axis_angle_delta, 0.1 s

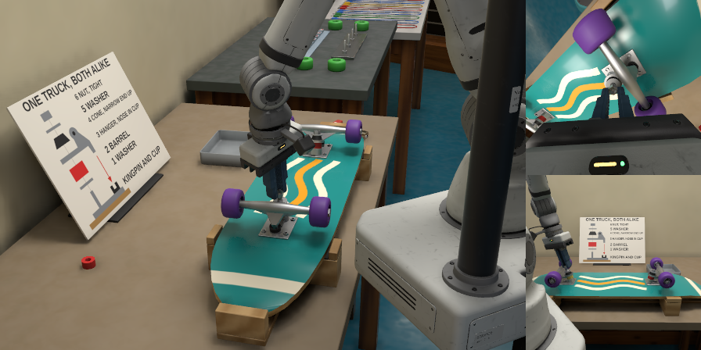R 300 281 967, 20 -16 -97, -32 92 -22, 13. Base. Camera -651 718 1489, 83 -36 -43, -41 -91 -3

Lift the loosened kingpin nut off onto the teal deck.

position: 0.4 -0.6 1.4; rotation: 0.24 0.10 -0.97 8.9; gripper: 0.9
base: 0.0 0.0 0.0
